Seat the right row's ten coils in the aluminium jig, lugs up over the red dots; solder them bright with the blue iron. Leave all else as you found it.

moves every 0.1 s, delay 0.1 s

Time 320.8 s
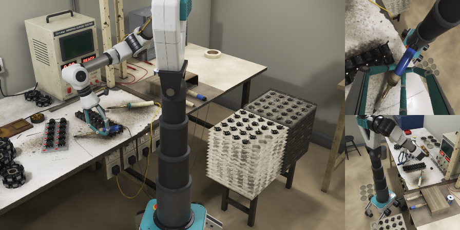C531 R422744629534594495486500401011t500475698i503505699m497505699e456666698

hold
hold
hold
hold
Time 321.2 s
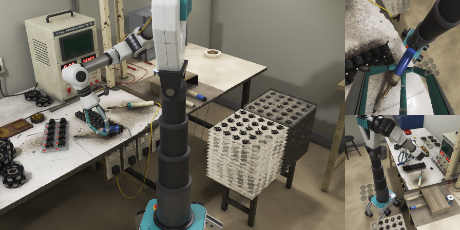C531 R422744629534594495486500401011t500475698i503505699m497505699e456666698

R501497499
R501488499
R499477500
R490468505
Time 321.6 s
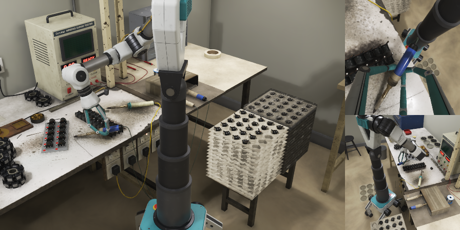C531 R423744629534594495486500401011t500475698i503505699m497505699e456666698

R479466512
R465475520
R456486525
R450495528
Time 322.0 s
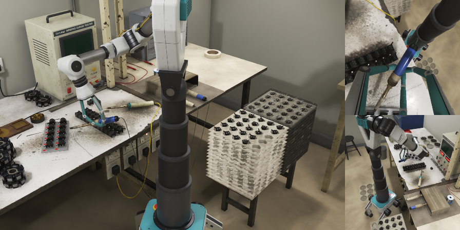C531 R417734632534594495486500401011t500475698i503505699m497505699e453662701

R448498529
R450499529
R455499526
R464498520
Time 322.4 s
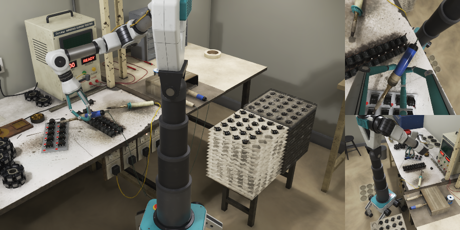C531 R399733642535594495485500401011t500475698i503505699m497505699e445656699

R474498514
R486498508
hold
hold
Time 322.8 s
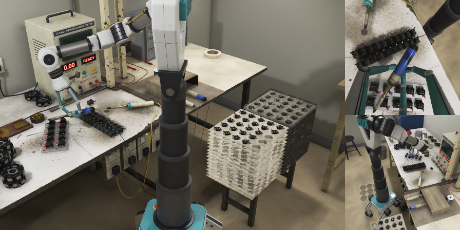C531 R389733649534594495485500401011t500475698i503505699m497505699e440653697

hold
hold
hold
hold
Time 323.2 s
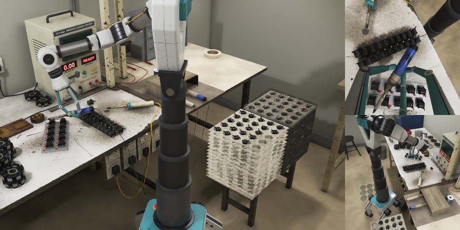C531 R388733649534594495486500401011t500475698i503505699m497505699e440653697

hold
hold
hold
R500505498
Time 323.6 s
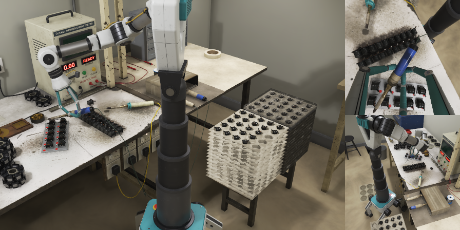C531 R388733649534594495485500401011t500475698i503505699m497505699e440653697

R500511497
R501513497
R501511498
hold
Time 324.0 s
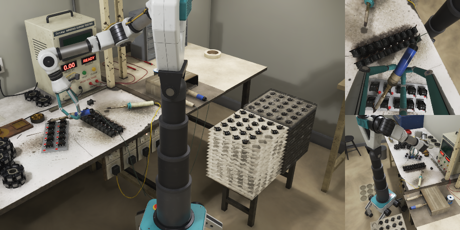C531 R388736649534594495485500401011t500475698i503505699m497505699e440654696

hold
hold
hold
hold
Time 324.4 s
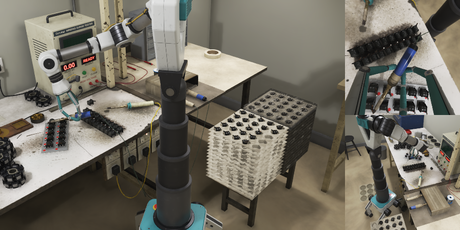C531 R388738648534594495485500401011t500475698i503505699m497505699e440654696

hold
hold
hold
hold
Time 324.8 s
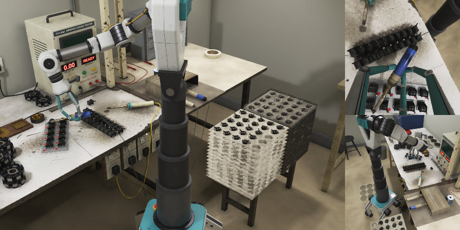C531 R388738648534594495485500401011t500475698i503505699m497505699e440654696

hold
hold
hold
hold
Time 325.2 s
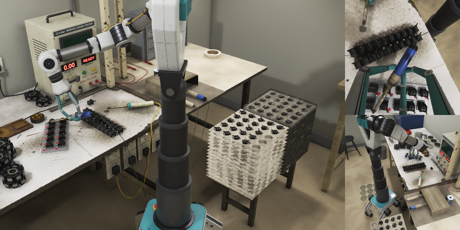C531 R388738648534594495485500401011t500475698i503505699m497505699e440654696

hold
hold
hold
hold
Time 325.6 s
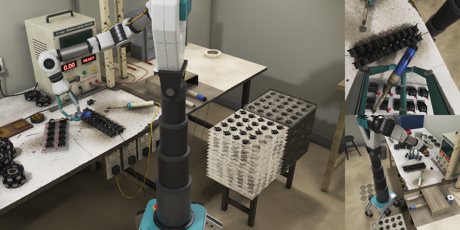C531 R388738648534594495485500401011t500475698i503505699m497505699e440654696

hold
hold
R501497499
R501490499
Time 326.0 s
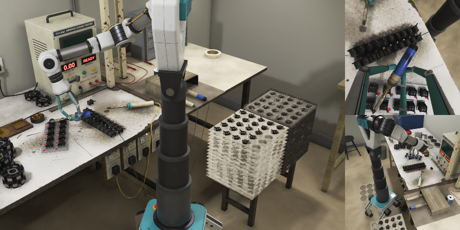C531 R388738648534594495485500401011t500475698i503505699m497505699e440654696

R503481501
R509476511e509496516
R518476522
R524481531
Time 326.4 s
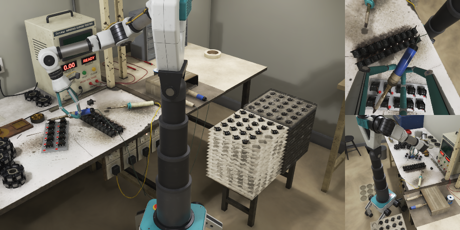C531 R389733649534594495486500401011t500475698i503505699m497505699e441653698

R525485532
R521489526
R515492518
R508494509
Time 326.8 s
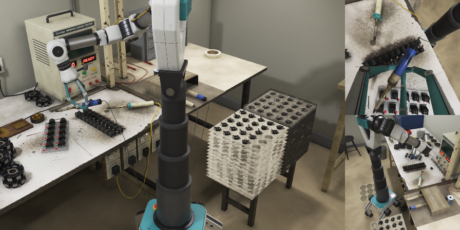C531 R397728660533594495485500401011t500475698i503505699m497505699e449652708

R504497504
hold
hold
hold
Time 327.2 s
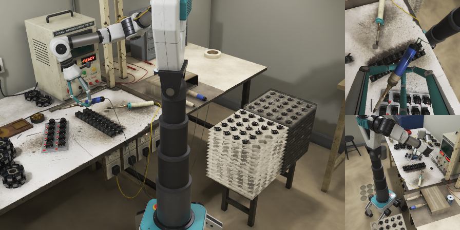C531 R399727663534594495485500401011t500475698i503505699m497505699e451651711

hold
hold
hold
hold
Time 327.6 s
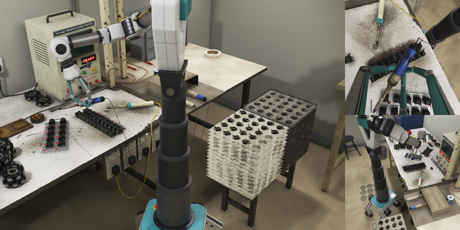C531 R399727663534594495485500401011t500475698i503505699m497505699e451651711

hold
hold
B496501494
B486503483
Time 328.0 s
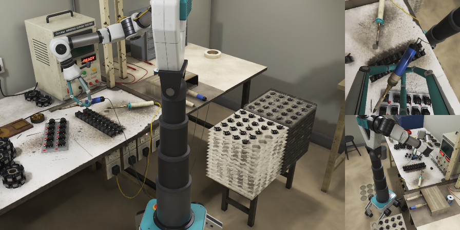C531 R399727663534594495485500401011t500475698i503505699m497505699e451651711

B474506468
B464508454
B455511442
B447513433
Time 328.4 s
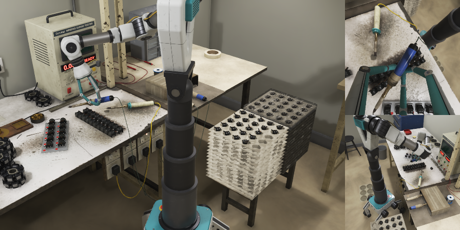C531 R413727667534594492477500403011t500475698i503505699m497505699e469651711

B442515426
B440516423
B441516423
B443515426
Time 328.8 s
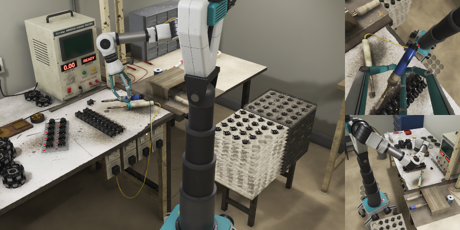C531 R450727672531594486458500409011t500475698i503505699m497505699e513651703

B448513433
B455511442
B465508454
B476506468
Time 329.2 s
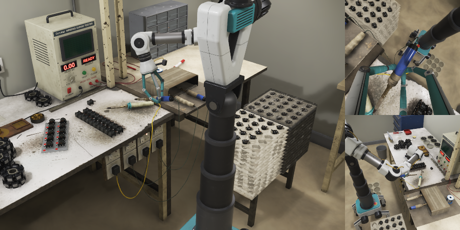C531 R484727670527594480441500419011t500475698i503505699m497505699e552651688

B487503483
hold
hold
hold
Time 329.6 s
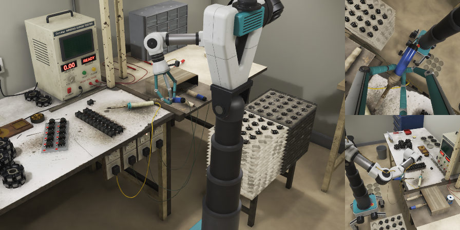C531 R495727668526594478436500423011t500475698i503505699m497505699e565651682

hold
hold
R500498498
hold
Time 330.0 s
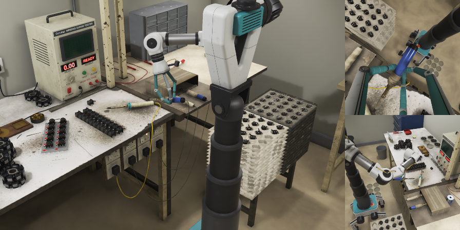C531 R495727668526594478436500423011t500475698i503505699m497505699e565651682

hold
hold
hold
hold
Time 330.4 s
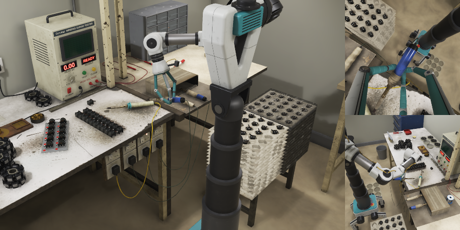C531 R495727668526594478436500423011t500475698i503505699m497505699e564651682

hold
hold
hold
hold
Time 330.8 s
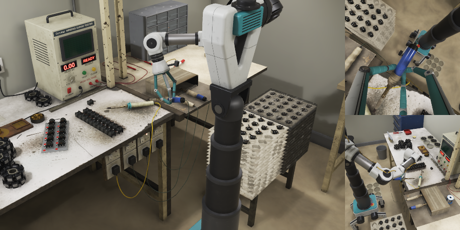C531 R495727668526594478436500423011t500475698i503505699m497505699e564651682

hold
R511500504501501501500
R523501509502502502500
R540504518503503503500
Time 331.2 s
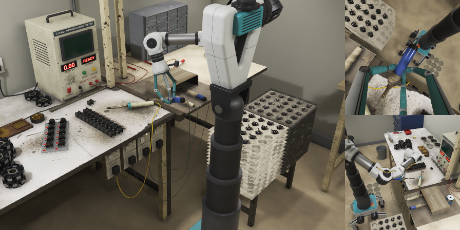C531 R495727668526594478436500423011t500475698i503505699m497505699e565651682

R550505522503504503500
R557507526503504504500
R559507527504504504500
R560507529504504504500
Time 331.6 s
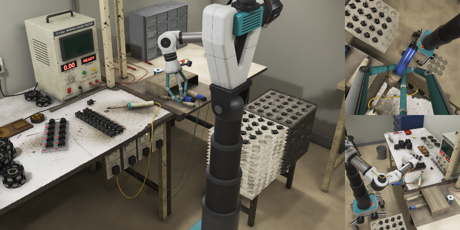C531 R510729676522596481433500426011t500475698i503505699m497505699e583648685

R556508530504505504500
R548511534504505504500
R537515538504504504500
R524517541503503503500
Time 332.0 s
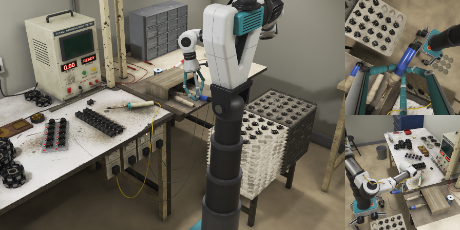C531 R529733687516598484429500430011t500475698i503505699m497505699e603641685

R513519541503502502500
R505517535502502501500
R501513527502502501500
R500506515
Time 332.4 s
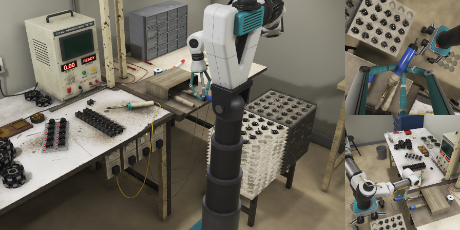C531 R535739701512598487427500432011t500475698i503505699m497505699e607640685

R500502506
hold
hold
hold
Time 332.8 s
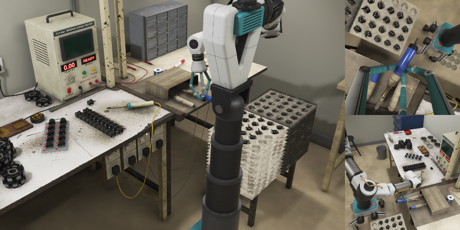C531 R535742705511599487426500433011t500475698i503505699m497505699e606640685

R500498498
hold
hold
hold
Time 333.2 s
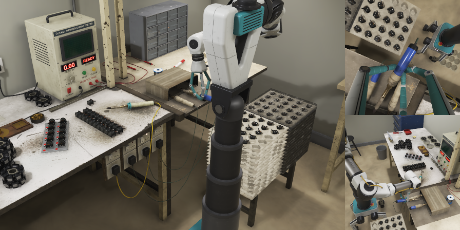C531 R535742705511599488426500433011t500475698i503505699m497505699e606640685

hold
hold
hold
R494501506501500501500
